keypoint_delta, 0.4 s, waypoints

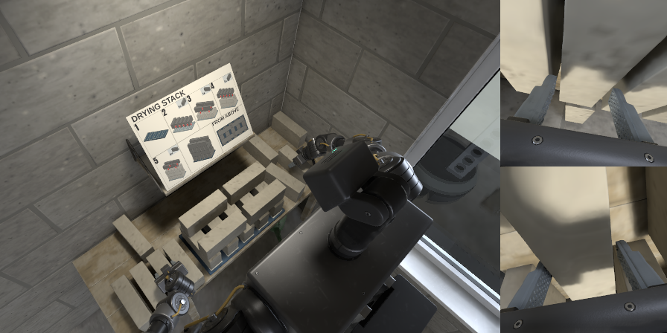R 306 1303 919, -26 92 29, -75 0 -67, 74. L -263 1272 356, -42 77 47, -73 2 -68, 63. Base. Camera 2068, 5 83 56, 100 -5 0

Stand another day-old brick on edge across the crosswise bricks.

R499501501500500500500500500 L499521501497501494504503500
